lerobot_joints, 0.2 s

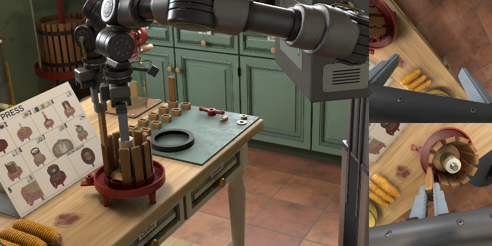R joints 105 -6 -126 47 -72 36 30, 657 -82 299, 0 0 -100, -91 -41 0, 11. L joints 110 14 -113 80 -75 23 155, 594 152 331, 0 0 -100, 0 100 0, 110. Torso joints 849. Base. Camera 574 1552 916, -8 -92 -39, -99 12 -6
{"right_j1.pos": 104.5, "right_j2.pos": -6.4, "right_j3.pos": -125.8, "right_j4.pos": 46.5, "right_j5.pos": -71.6, "right_j6.pos": 35.8, "right_j7.pos": 30.1, "right_grip.pos": 10, "left_j1.pos": 110.2, "left_j2.pos": 13.6, "left_j3.pos": -113.3, "left_j4.pos": 79.7, "left_j5.pos": -75.5, "left_j6.pos": 22.6, "left_j7.pos": 155.0, "left_grip.pos": 100, "t1.pos": 849.5, "forward.pos": 0.0, "left.pos": 0.0, "turn_left.pos": 0.0}

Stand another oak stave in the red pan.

{"right_j1.pos": 100.5, "right_j2.pos": -6.1, "right_j3.pos": -125.5, "right_j4.pos": 46.2, "right_j5.pos": -69.2, "right_j6.pos": 32.3, "right_j7.pos": 31.1, "right_grip.pos": 0, "left_j1.pos": 110.2, "left_j2.pos": 13.6, "left_j3.pos": -113.3, "left_j4.pos": 79.6, "left_j5.pos": -75.4, "left_j6.pos": 22.6, "left_j7.pos": 154.9, "left_grip.pos": 100, "t1.pos": 849.5, "forward.pos": 0.0, "left.pos": -0.1, "turn_left.pos": 0.0}
